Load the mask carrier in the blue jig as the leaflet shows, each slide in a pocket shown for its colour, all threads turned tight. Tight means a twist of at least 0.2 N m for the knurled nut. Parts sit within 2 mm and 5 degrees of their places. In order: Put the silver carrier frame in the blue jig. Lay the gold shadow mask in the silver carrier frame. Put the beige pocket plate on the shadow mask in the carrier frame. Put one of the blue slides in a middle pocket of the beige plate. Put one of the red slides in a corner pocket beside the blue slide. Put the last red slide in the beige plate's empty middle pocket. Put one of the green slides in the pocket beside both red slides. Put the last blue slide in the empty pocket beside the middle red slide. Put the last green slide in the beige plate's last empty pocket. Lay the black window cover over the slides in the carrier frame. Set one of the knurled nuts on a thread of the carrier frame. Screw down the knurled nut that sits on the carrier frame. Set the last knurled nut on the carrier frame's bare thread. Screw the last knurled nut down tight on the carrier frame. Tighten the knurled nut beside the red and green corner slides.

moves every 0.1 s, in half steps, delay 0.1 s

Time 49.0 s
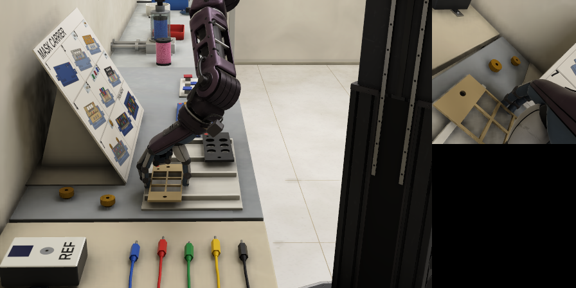C522 R475625505501600500400501498057t513505604i519574605m505574606r492534553l482533548e499544563

hold
hold
R506498501
hold
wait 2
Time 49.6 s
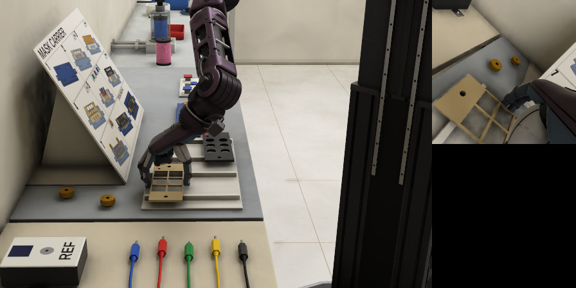C522 R476625506501600500400501498057t513505604i519574605m505574606r492534553l482533548e499544563

hold
Re505522515
Re510536524
R504500501498500500500e515544527
Re520542524
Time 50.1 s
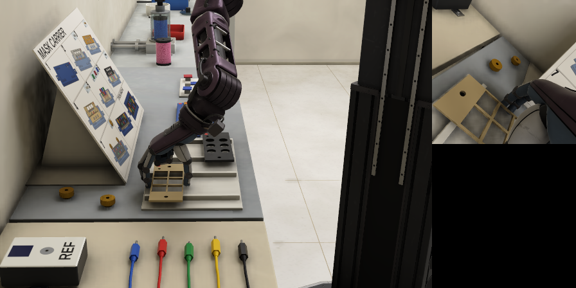C522 R476625505501600500400501498057t513505604i519574605m505574606r492534553l482533548e500548566

Re525544521
Re527542517
Re530540514
R502498500e535540510
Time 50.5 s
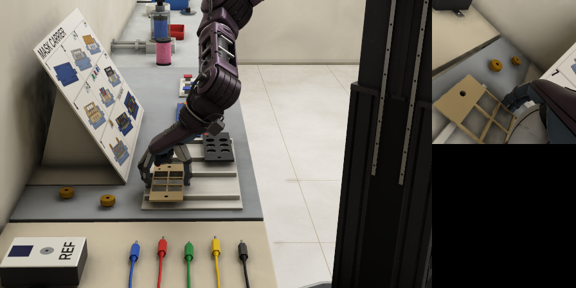C522 R476625505501600500400501498057t513505604i519574605m505574606r492534553l482533548e505556570

Re537538507
Re540536503
Re543534500
Re545532496
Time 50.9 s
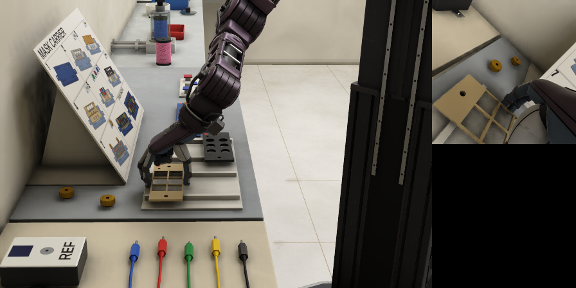C522 R476625505501600500400501498057t513505604i519574605m505574606r492534553l482533548e512564572

R502500500e533524496
Re517512497
hold
hold
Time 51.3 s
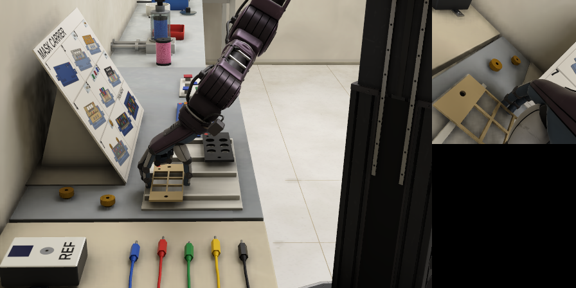C522 R476625506501600500400501498057t513505604i519574605m505574606r492534553l482533548e519568571

hold
R502480500
R504462499e501502506
R506458503500498502500e545526500
R507468520500500500500e576540498
